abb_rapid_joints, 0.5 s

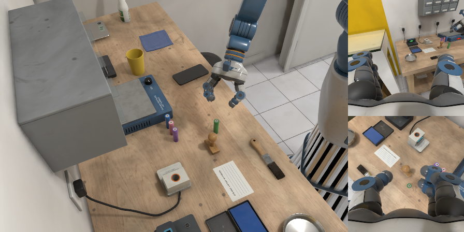R joints 69 15 -3 131 96 37 -69, 280 -501 193, 71 -6 -71, -10 -99 -2, 48, tips 0 -36 116, 15 35 117, -15 35 117. L joints 24 33 -9 143 -89 -74 81, 373 115 278, 53 -84 -7, -85 -53 -6, 115, tips 0 72 116, 15 -71 117, -15 -71 117. Torso joints 309. Camera 910 -371 837, -60 -29 -75, -37 93 -6
T_ROB_R: MoveAbsJ [69.4,15.4,-3.5,131.3,95.7,36.9,-69.1], vmax, fine, tool0;
T_ROB_R: g_MoveTo 48.3;
T_ROB_R: Set_thumb [0.0,-36.0,115.9];
T_ROB_R: Set_index [15.3,34.8,117.3];
T_ROB_R: Set_middle [-15.3,34.8,117.3];
T_ROB_L: MoveAbsJ [24.2,32.7,-9.4,142.8,-88.9,-74.1,80.8], vmax, fine, tool0;
T_ROB_L: g_MoveTo 114.6;
T_ROB_L: Set_thumb [0.0,72.0,115.6];
T_ROB_L: Set_index [15.2,-70.7,117.3];
T_ROB_L: Set_middle [-15.2,-70.7,117.3];
Set_torso [309.1];

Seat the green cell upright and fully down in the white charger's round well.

T_ROB_R: MoveAbsJ [52.0,14.8,-9.9,134.6,138.5,15.4,-96.7], vmax, fine, tool0;
T_ROB_R: g_MoveTo 43.7;
T_ROB_R: Set_thumb [0.0,-34.2,115.2];
T_ROB_R: Set_index [15.3,32.4,117.0];
T_ROB_R: Set_middle [-15.3,32.4,117.0];
T_ROB_L: MoveAbsJ [24.2,32.7,-9.4,142.7,-88.9,-74.1,80.9], vmax, fine, tool0;
